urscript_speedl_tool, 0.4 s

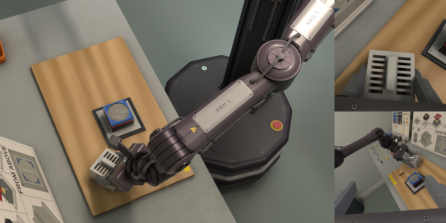R -68 934 998, 21 31 -93, -91 41 -7, 110. L -56 1227 571, -52 79 34, 55 0 84, 67. Base. Camera 1276, 6 86 51, 100 -7 0

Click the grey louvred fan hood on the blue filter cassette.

speedl(in_tool([0.000, 0.001, 0.000, 0.00, 0.00, 0.00]), a=5) # right
rq_move(0) # right
speedl(in_tool([0.042, 0.010, -0.047, 0.09, -0.01, -0.12]), a=5) # left
rq_move(123) # left
set_base([0.000, 0.000, 0.000])
